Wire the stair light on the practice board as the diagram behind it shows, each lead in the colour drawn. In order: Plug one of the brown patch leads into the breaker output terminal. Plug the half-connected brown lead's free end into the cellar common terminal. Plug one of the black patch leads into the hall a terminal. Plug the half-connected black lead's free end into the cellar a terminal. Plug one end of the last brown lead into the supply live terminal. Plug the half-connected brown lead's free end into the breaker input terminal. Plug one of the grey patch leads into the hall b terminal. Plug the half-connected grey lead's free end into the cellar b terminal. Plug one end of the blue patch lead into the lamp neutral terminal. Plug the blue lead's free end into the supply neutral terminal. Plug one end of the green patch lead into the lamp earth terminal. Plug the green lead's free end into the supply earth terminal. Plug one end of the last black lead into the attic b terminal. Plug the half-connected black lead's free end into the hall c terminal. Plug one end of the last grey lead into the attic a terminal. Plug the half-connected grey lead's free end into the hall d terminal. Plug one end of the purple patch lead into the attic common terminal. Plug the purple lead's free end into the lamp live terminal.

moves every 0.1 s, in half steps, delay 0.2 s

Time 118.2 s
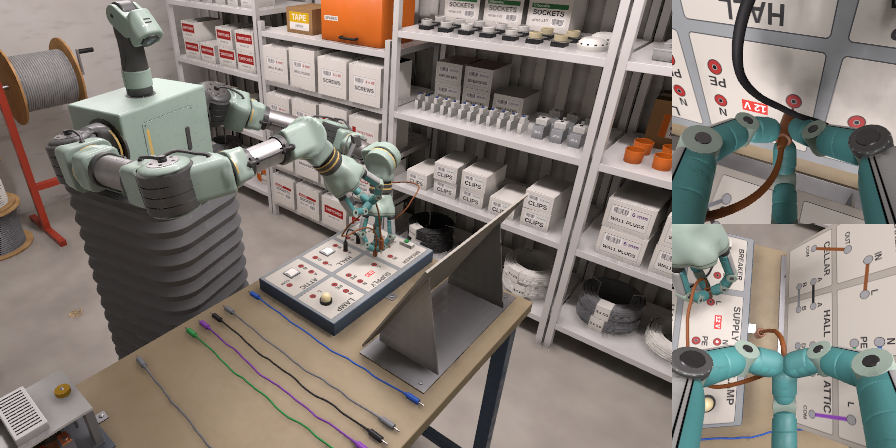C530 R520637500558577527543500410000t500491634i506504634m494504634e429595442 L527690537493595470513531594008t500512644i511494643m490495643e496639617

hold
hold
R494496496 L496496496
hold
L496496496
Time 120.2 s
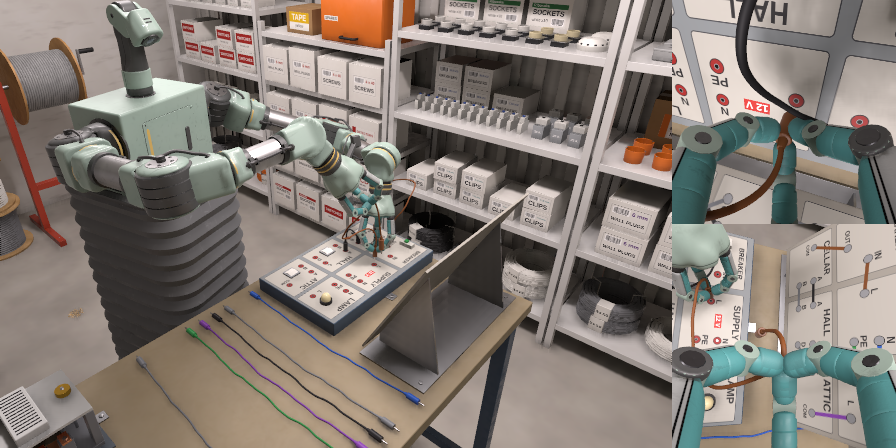C530 R519636500558577527543500410000t500491634i506504634m494504634e429595441 L527690537493595470513531594008t500512644i511494643m490495643e497639616

hold
hold
hold
hold
hold
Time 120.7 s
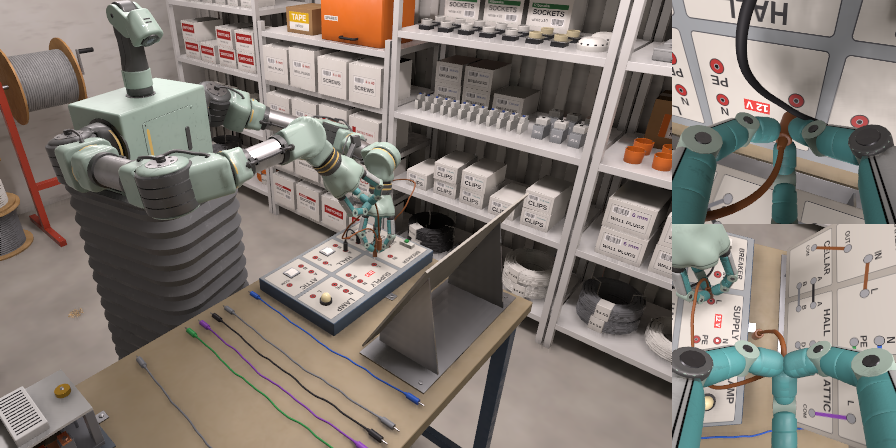C530 R519636500558577527543500410000t500491634i506504634m494504634e429595441 L527690537493595470513531594008t500512644i511494643m490495643e497639616

hold
hold
hold
hold
hold
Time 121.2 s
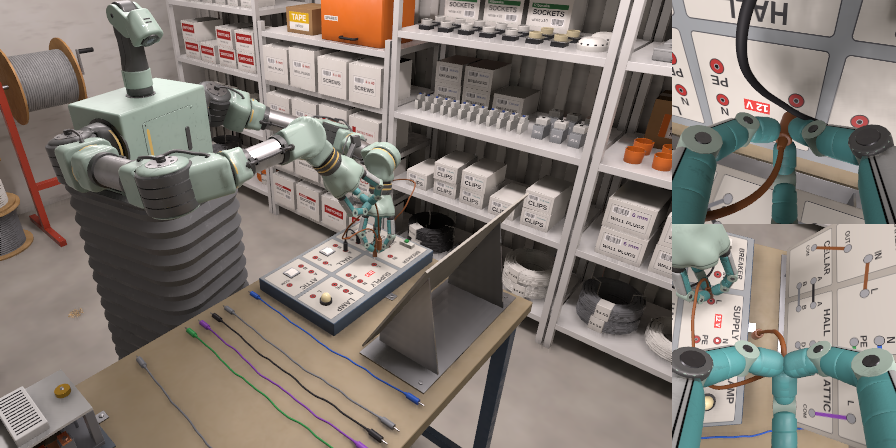C530 R519636500558577527543500410000t500491634i506504634m494504634e429595441 L527690537493595470513531594008t500512644i511494643m490495643e497639616

hold
hold
hold
hold
hold
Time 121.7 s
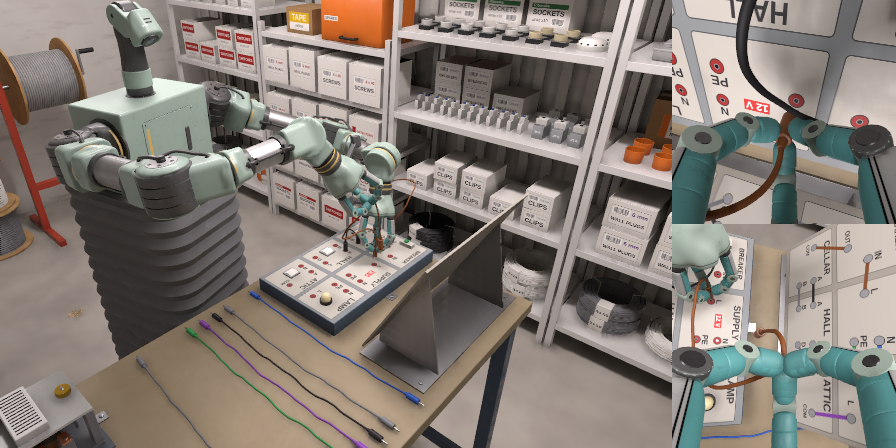C530 R519636500558577527543500410000t500491634i506504634m494504634e429595441 L527690537493595470513531594008t500512644i511494643m490495643e497639616

hold
hold
hold
hold
hold
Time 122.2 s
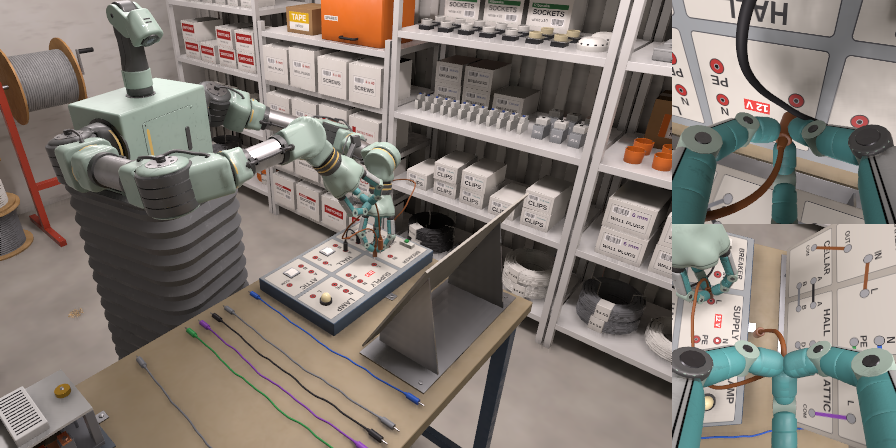C530 R519636500558577527543500410000t500491634i506504634m494504634e429595441 L527690537493595470513531594008t500512644i511494643m490495643e497639616

hold
hold
hold
hold
hold
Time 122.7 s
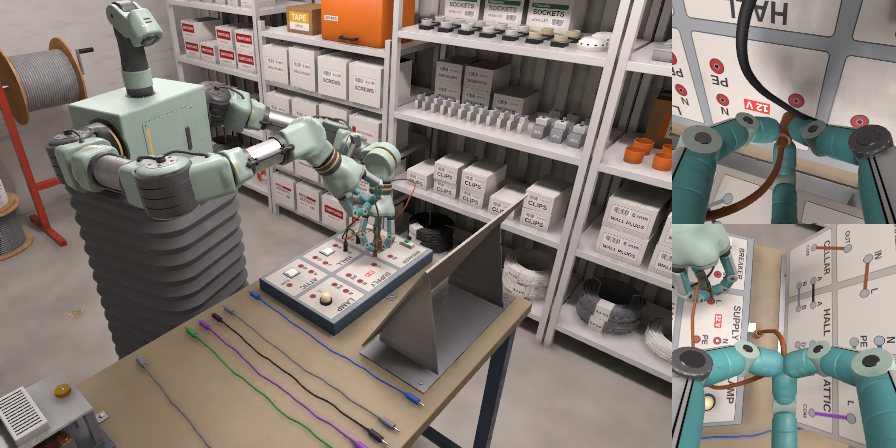C530 R519636500558577527543500410000t500491634i506504634m494504634e429595441 L527690537493595470513531594008t500512644i511494643m490495643e497639616

hold
hold
hold
L496498498502500500500
L496502498504500500500
